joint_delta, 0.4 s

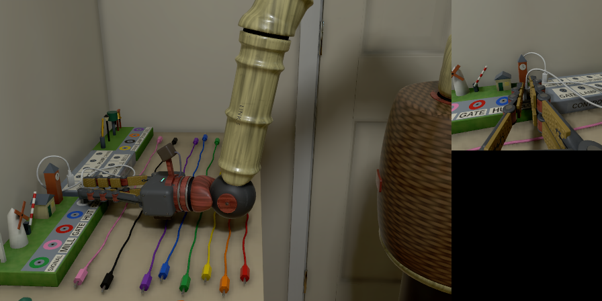R joints -25 44 59 65 -152 76 -5, 749 198 53, 100 -4 -7, -4 -100 0, 11. Torso joints 252. Base. Camera 343 902 433, 19 -91 -36, -98 -20 -1

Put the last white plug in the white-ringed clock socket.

R500508501501500489500489 B500500500
